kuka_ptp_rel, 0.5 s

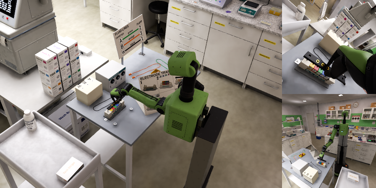R joints 26 12 69 -56 6, 641 -291 1006, 4 -12 -99, 98 -16 6, 9, tips 15 29 124, 16 61 125, 7 45 63, -10 43 56. Torso joints 940. Base. Camera -228 1077 2586, 32 -66 -68, -88 -46 3

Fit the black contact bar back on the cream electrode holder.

PTP_REL {A1 3.64, A2 -0.47, A3 -9.40, A4 5.02, A5 -2.00}
GRIP(0.0)
